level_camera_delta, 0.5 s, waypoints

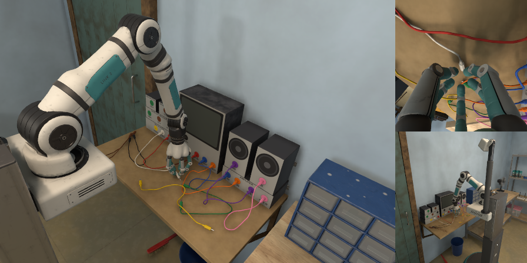R -34 800 882, 5 99 -13, 85 -11 -51, 29, tips 0 -22 146, 20 -7 146, 13 18 146, -13 18 146, -22 -7 147. Base. Camera 853, 4 55 83, 100 -7 0

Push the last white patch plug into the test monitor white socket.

R499515511500482499501t500500499i500500500m500500500r500500500l500500500 B500500500
